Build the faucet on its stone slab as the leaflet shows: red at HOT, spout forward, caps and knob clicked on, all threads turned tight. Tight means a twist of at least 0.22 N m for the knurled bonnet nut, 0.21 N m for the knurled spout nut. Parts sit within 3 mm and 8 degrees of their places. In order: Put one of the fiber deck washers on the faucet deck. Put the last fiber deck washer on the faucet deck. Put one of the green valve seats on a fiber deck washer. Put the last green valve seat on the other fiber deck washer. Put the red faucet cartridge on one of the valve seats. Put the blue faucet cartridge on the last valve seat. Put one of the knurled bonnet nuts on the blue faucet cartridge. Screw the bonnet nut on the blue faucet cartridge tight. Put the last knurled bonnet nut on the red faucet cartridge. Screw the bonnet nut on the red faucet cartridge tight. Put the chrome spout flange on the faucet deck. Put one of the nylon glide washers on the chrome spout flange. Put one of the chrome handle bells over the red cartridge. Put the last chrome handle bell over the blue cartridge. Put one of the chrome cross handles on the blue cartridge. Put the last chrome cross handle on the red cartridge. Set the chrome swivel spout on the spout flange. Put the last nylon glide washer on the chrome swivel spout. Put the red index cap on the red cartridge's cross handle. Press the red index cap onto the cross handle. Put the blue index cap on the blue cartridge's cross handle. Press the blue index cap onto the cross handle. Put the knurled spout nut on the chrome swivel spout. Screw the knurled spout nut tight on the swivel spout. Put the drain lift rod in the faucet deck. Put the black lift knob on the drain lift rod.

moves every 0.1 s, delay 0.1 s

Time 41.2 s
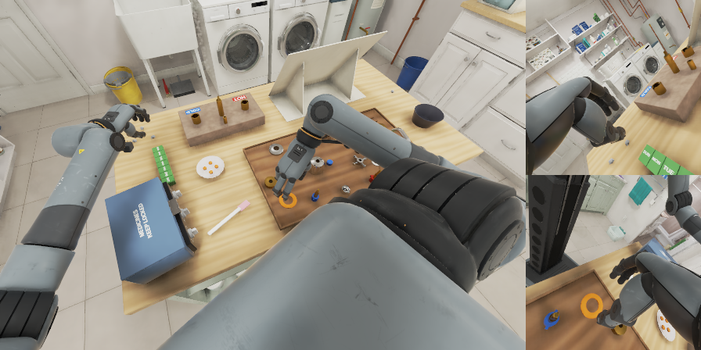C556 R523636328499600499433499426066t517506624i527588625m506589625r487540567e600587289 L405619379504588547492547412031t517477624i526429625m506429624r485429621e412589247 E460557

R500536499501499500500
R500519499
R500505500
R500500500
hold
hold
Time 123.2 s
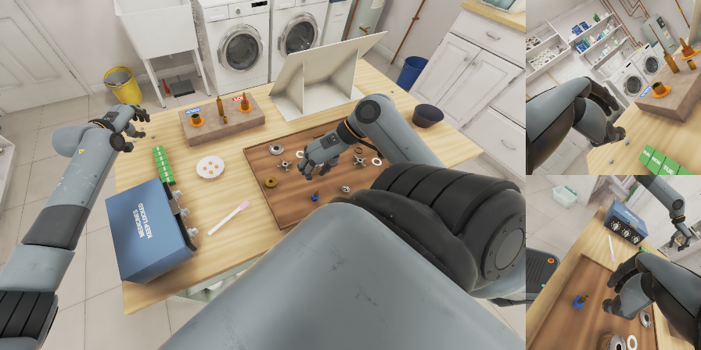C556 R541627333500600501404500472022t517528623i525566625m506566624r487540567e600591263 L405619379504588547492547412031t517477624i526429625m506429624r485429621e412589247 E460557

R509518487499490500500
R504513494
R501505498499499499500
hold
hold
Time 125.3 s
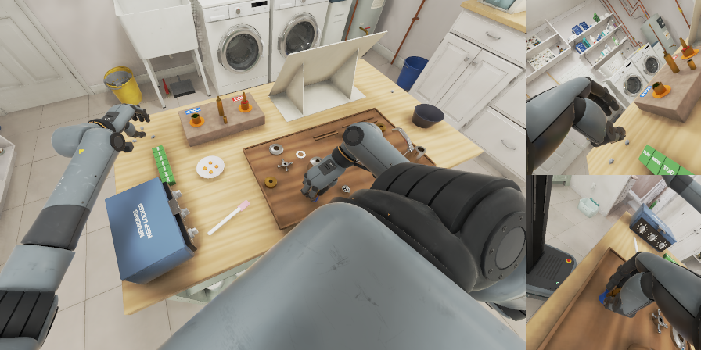C556 R543646329500600500408500460009t517533624i525559625m506559625r487540567e599592262 L405619379504588547492547412031t517477624i526429625m506429624r485429621e412589247 E460557

Rt500499500i500495500m500501500
Rt500505498i500498499m500497498
Rt502515495i500494497m500493496r500500498
Rt502521493i499492497m500491496r500500497
Rt502519494i499492497m500490496
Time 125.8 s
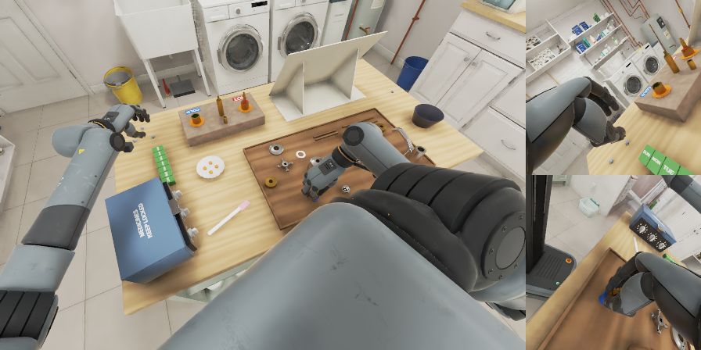C556 R543646329500600500408500460007t517534623i524556625m506558625r487540566e599592262 L405619379504588547492547412031t517477624i526429625m506429624r485429621e412589247 E460557

Rt502517494r500500497
R500501500t502518493i499489495m500488494r500500497
Rt502516494i499490496m500489494
Rt502518493m500488494r500500497
Rt503521492i499488495m500487493
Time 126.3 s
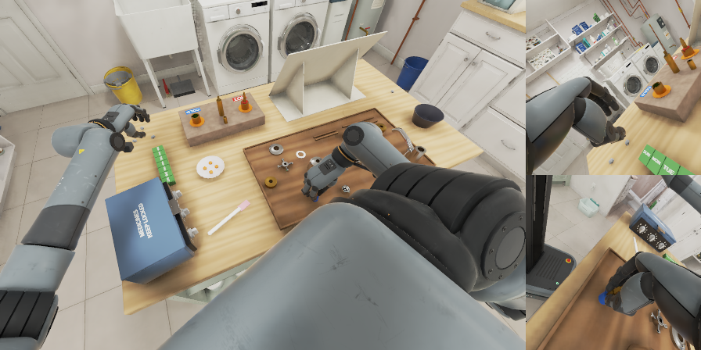C556 R543646329500600500408500460005t517536623i524557624m506558625r487540561e599592262 L405619379504588547492547412031t517477624i526429625m506429624r485429621e412589247 E460557

R500499500t503523491i499487495m500486493r500500497
R500492500m500486492r500501497
R498484501t503520492i499489495m500487493
R487480509500502500500t503515495i499491496m500489494
R474481519500504500500r500501499
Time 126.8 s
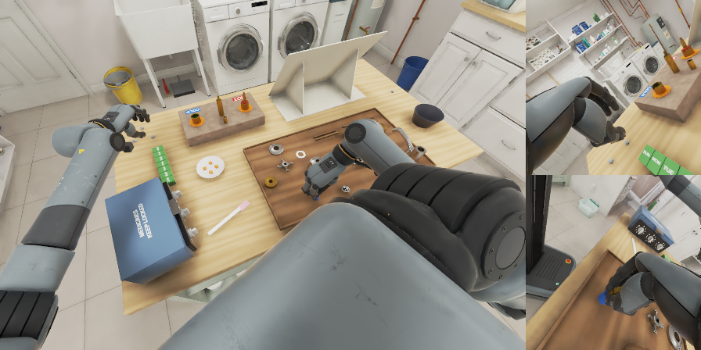C556 R542641330500600500408500461004t516537623i524557624m506558625r487541557e599592264 L405619379504588547492547412031t517477624i526429625m506429624r485429621e412589247 E460557

R465486527500505500500
R460490531500506501500r500501499
R458492532500507501500t502517494i499488496m500493497e482515539
R459492530500507500500t502519492i499487495m500492496e479513539
R459492530501506500500t503522491i499486495m500491496e478510539
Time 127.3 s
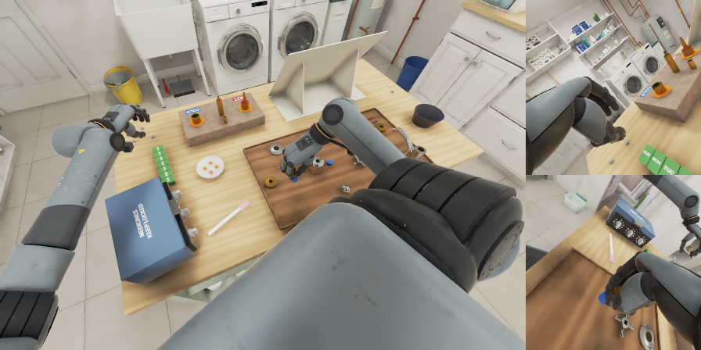C556 R522635345500600499404500471002t517537623i524557625m506554623r486542556e591599285 L405619379504588547492547412031t517477624i526429625m506429624r485429621e412589247 E460557

R459492531501506501500t503523490i499485494
R459492531501506501500t503522491
R458492531500507501500
R458493532500507501500
R458493531501506501500
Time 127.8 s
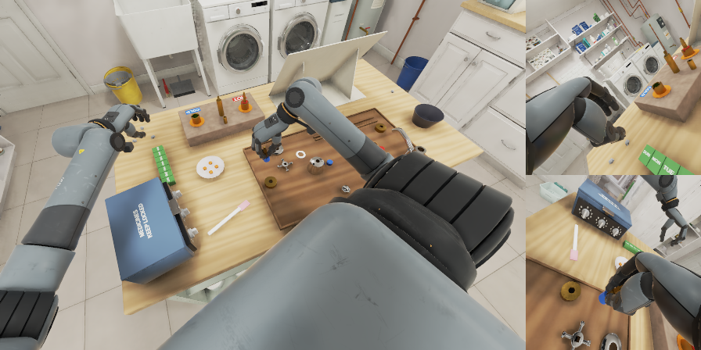C556 R502631360500600499402500481001t517538623i524557625m506554623r486543556e580601302 L405619379504588547492547412031t517477624i526429625m506429624r485429621e412589247 E460557

R458492531501506501500
R459492531501507500500
R459493531501507500500e461497526
R458493531501506501500
R458492531500506501500
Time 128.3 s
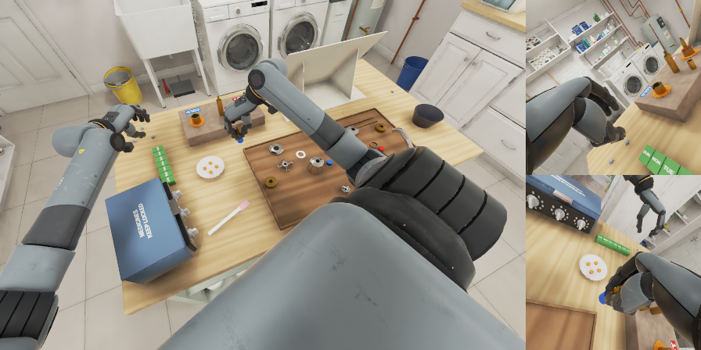C556 R477627379500600499400500494001t517538623i524557625m506554623r486543556e557599323 L405619379504588547492547412031t517477624i526429625m506429624r485429621e412589247 E460557

R459492531500506501500
R458493531501507501500
R458493531501507501500
R457493531501506501500
R458493531501506500500
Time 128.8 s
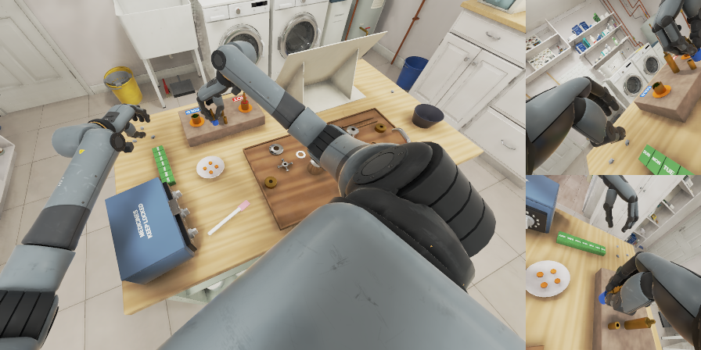C556 R455623397500600499400500505001t517538623i524557625m506554623r486543556e534589334 L405619379504588547492547412031t517477624i526429625m506429624r485429621e412589247 E460557

R458496529501506500500
R461500527501506501500
R475511517
R490519506
R499516501
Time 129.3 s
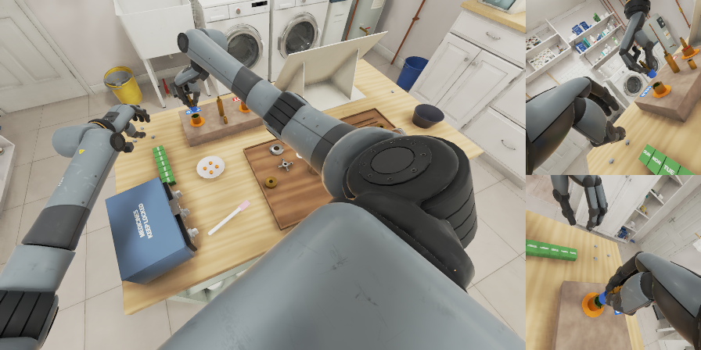C556 R438623409500600499401500514001t517538623i524557625m506554623r486543556e515576338 L405619379504588547492547412031t517477624i526429625m506429624r485429621e412589247 E460557

hold
Rt502515494i499488495m500496498
Rt502515495
hold
hold
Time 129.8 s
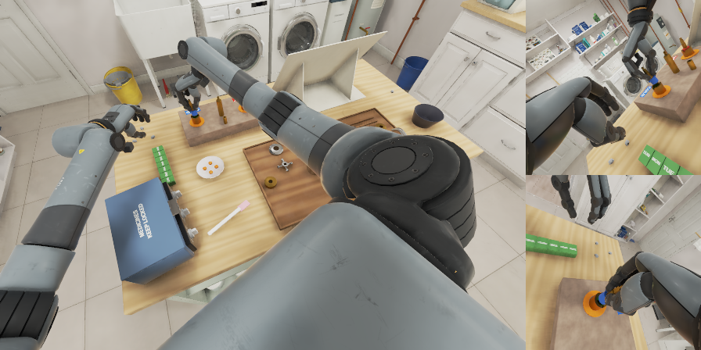C556 R437627410499600500401499514002t517537623i524557625m506554624r486543556e513576337 L405619379504588547492547412031t517477624i526429625m506429624r485429621e412589247 E460557

R501502500502498503500
R502504500503496506500
R503505500503496506500
R501504500502497505500
R500504500501498503500
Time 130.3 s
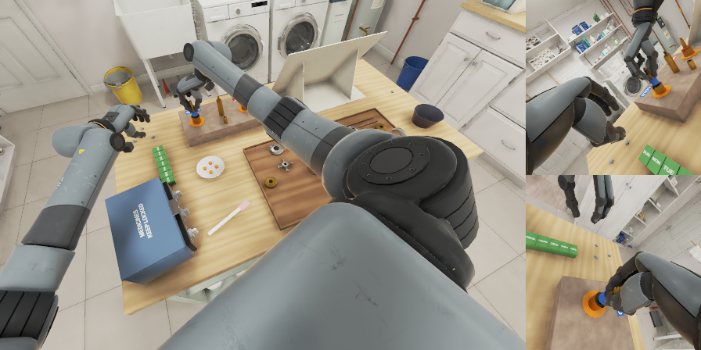C556 R438629410492600503401492509002t517537623i524557624m506554624r486543556e516580336 L405619379504588547492547412031t517477624i526429625m506429624r485429621e412589247 E460557

R500504499
R500505499
R500505500
R500503500
hold
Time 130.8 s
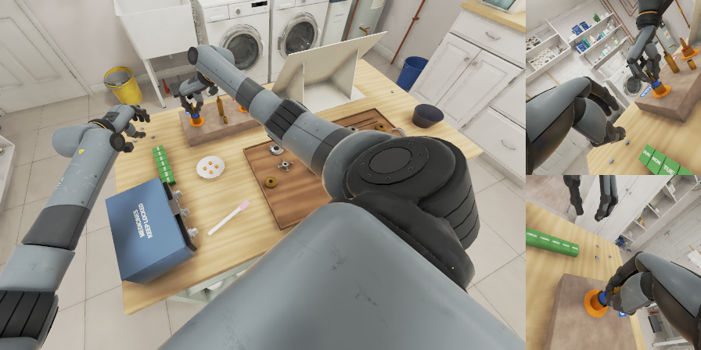C556 R438631410490599504401490507002t517537623i524557624m506554624r486543556e516580336 L405619379504588547492547412031t517477624i526429625m506429624r485429621e412589247 E460557

hold
hold
R500499500
R500500500500501500500
R500501500500505500500
R500502499500510500500
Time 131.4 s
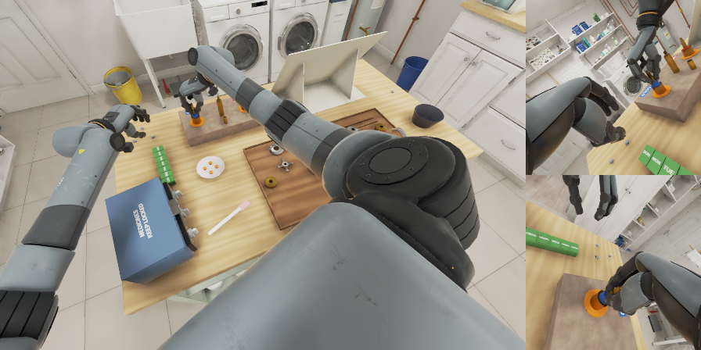C556 R438632410490599504401490509002t517537623i524557624m506554624r486543556e516580336 L405619379504588547492547412031t517477624i526429625m506429624r485429621e412589247 E460557

R500503499500512500500
R500503500500510500500
R500503500500506500500m500497499
R500503500
R500502500500497500500
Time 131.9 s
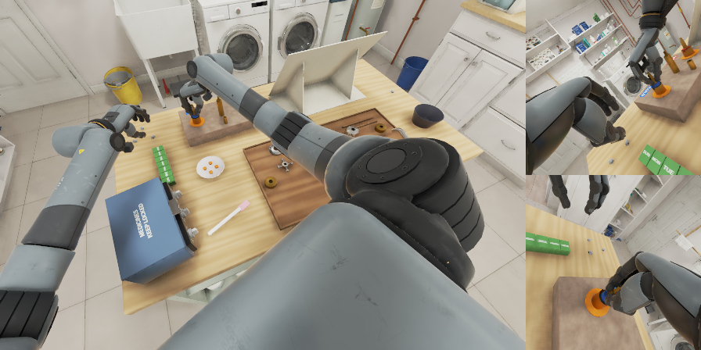C556 R438633410491599505404490525002t517537623i524557624m506554624r486543556e520586334 L405619379504588547492547412031t517477624i526429625m506429624r485429621e412589247 E460557

R500502500500493500500
R500502500500492500500i499488495m500496498
R500502500500492500500
R500502501500492500500t503518493i499486495m500495498
R500502501500492500500t503521491i499485494m500494497
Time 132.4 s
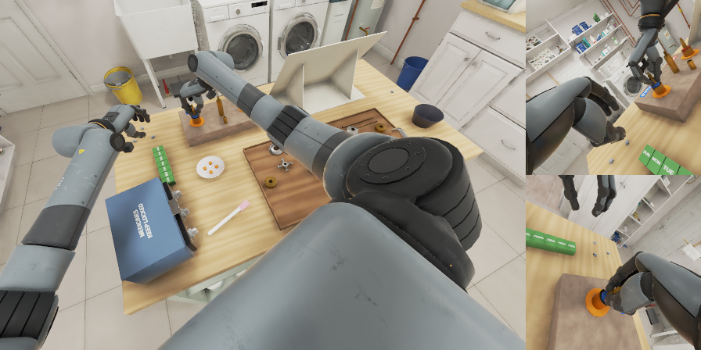C556 R437633410490599505401490513002t517537623i524557624m506554624r486543556e517583335 L405619379504588547492547412031t517477624i526429625m506429624r485429621e412589247 E460557

R500502500500492499500t503523490i499484493m500493497
R500502500500492499500
R500503500500492500500
R498503498500492500500
R495502494499491500500t503519492i499485493m500495497e484472505
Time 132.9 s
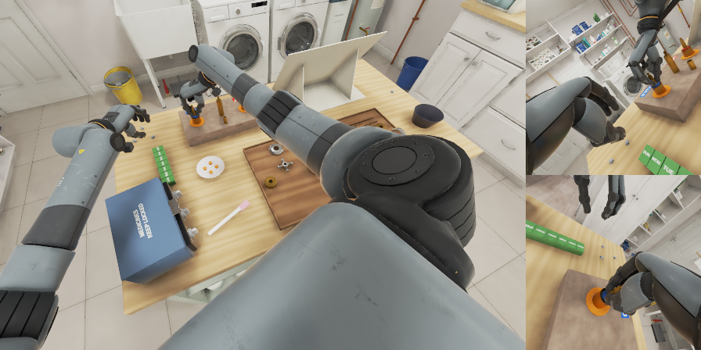C556 R438634410490599503401490498001t517538623i524557625m506554624r486543556e512575337 L405619379504588547492547412031t517477624i526429625m506429624r485429621e412589247 E460557

R498500497500493500500t502514495i499487495m500497499e488470507
R501500502500501500500t503518493m500497499
R500500501500507500500t503521492i499486494m500495498
Rt502518493i499487494m500496498 L499499499
R501501500t502520492i499485494m500495497 L501500501
